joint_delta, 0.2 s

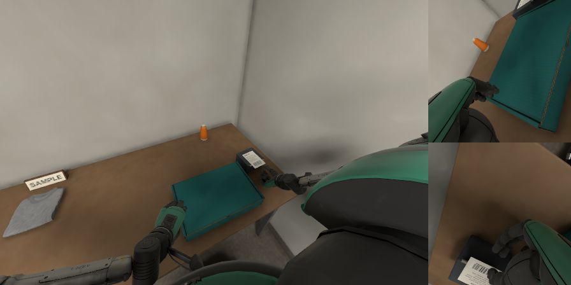R joints 37 83 -95 99 -30 -25 -55, 386 -483 79, 98 -14 -16, -16 2 -99, 24, tips 15 28 124, 23 67 125, 6 67 125, -10 40 66, -22 39 60. L joints 63 36 -114 127 0 -69 75, 300 -2 137, 21 7 -97, -77 62 -12, 96, tips 15 12 122, 21 -106 124, 4 -106 126, -13 -106 121, -28 -104 102. Torso joints 421. Base. Head -26 41. Camera 78 -37 689, 67 -33 -66, -43 -90 0

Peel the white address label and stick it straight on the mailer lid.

R576478430476492499522499t500501500i500500500m500498500r500500499l501500500 L500500500501501500500500t499500500i500500500m500501500r500500500l500500500 B500500500
